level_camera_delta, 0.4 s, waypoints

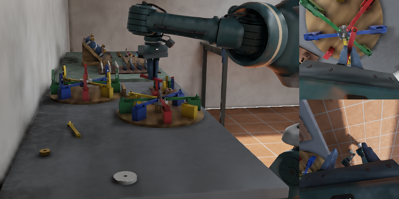R 370 249 1713, 0 100 1, 99 0 17, 69. L 13 274 1459, 0 100 -1, -82 0 -57, 11. Base. Camera 427, 0 24 97, 100 0 0

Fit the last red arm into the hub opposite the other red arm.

R500500500 L516519569501536500489 B500500500
